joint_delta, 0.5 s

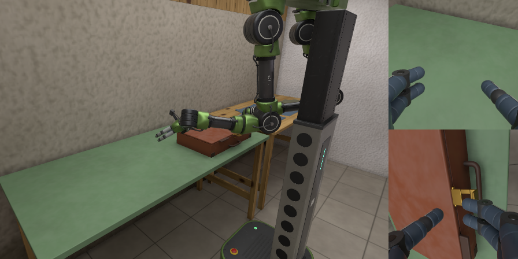R joints -37 -38 118 -73 -39 -96, 361 -147 151, 52 0 -85, -85 6 -52, 24, tips 0 -21 145, 12 20 147, -12 20 147. L joints 51 -16 114 62 -88 35, 447 415 230, 78 20 -59, 24 -97 -2, 74, tips 0 46 146, 12 -45 147, -12 -45 147. Torso joints 778. Base. Camera -392 1111 665, 63 -69 -35, -73 -68 2

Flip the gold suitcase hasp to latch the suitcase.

R526505487449549516515t500493500i500508500m500508500 L500500500500500500501t500500500i500500500m500500501 B500500500
